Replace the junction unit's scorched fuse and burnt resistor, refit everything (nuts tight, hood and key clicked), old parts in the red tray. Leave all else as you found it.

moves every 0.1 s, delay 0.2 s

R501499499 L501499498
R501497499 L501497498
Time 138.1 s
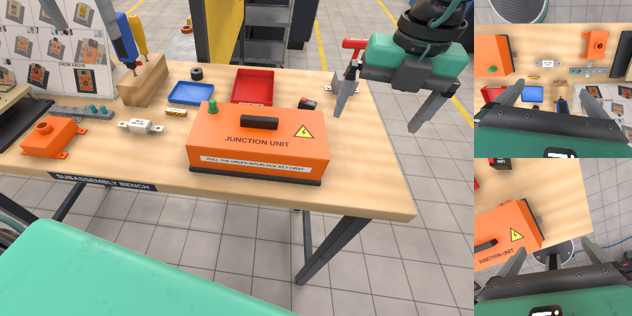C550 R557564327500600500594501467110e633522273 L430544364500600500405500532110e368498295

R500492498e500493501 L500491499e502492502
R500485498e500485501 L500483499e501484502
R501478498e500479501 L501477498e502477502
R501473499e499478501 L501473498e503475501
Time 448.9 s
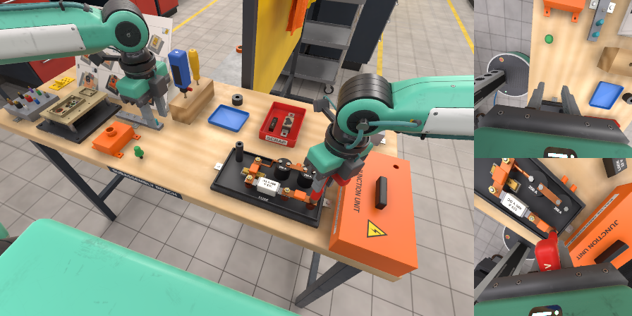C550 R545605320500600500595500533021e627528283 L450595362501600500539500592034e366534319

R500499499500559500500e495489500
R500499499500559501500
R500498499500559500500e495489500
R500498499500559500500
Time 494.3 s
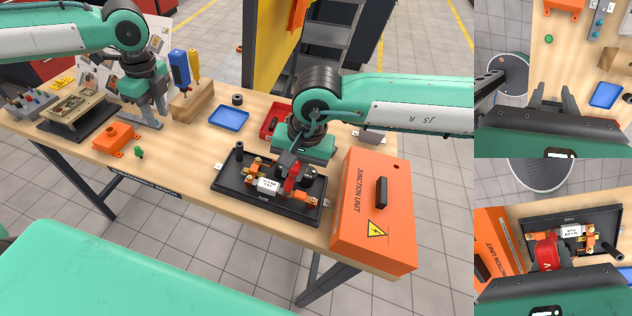C550 R530606328500600500410500543021e617543295 L450594362501600500539500592034e367534319

R501498499500511500500
R501498499500511500500
R501498499500512500500
R501499499500511500500
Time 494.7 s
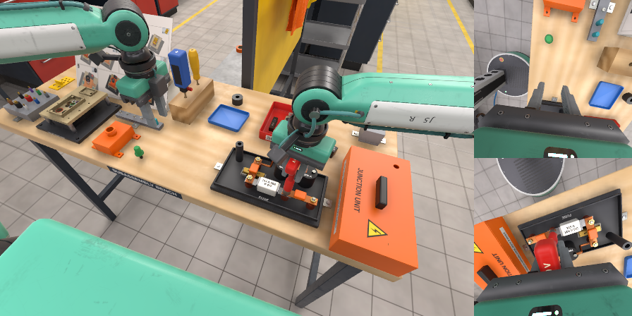C550 R530606328500600500417500556022e617542295 L450594362501600500539500592034e367534319

R501499499500497500500
hold
hold
R500499498
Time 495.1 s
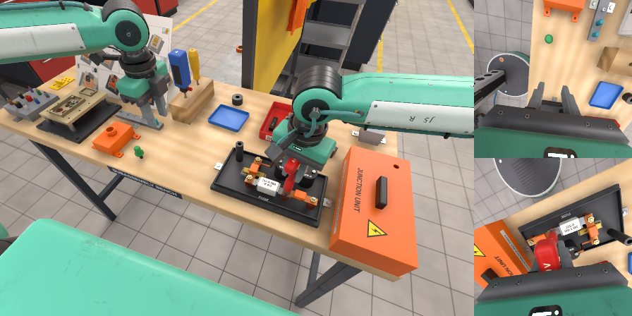C550 R530606328500600500418500557022e617542295 L450594362501600500539500592034e367534319

hold
R500496498
R500490498
R500483499500499501500
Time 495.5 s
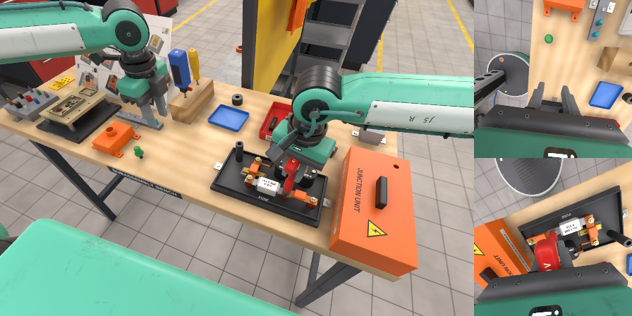C550 R530606328500600500418500557021e617542295 L450594362501600500539500592034e367534319

R500477499501496501500
R498477500501485500500
R494482501500464500500
R491488503500448500500
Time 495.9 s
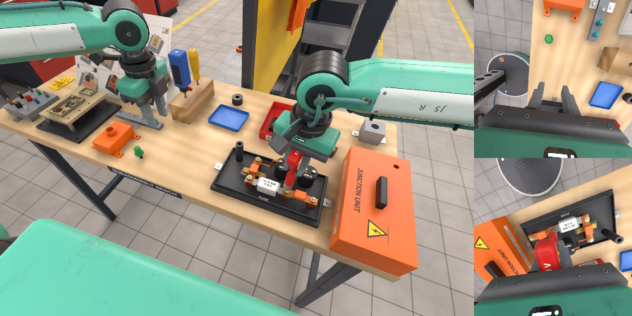C550 R530599328499600501415499552021e617540294 L450594362501600500539500592034e367534319

R491493503500442500500
R491496502500441500500
R490497502500441500500
R490497502501441500500
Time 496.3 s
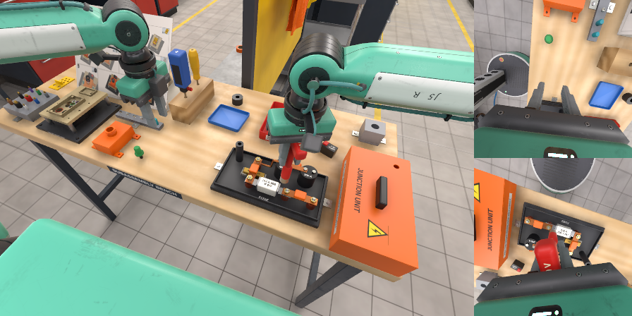C550 R526595329499600500402499481021e614540296 L450594362501600500539500592034e367534319

R490497503501441500500e490506507
R490498503500441500500e489504507
R491498502500441500500
R491497502500441500500
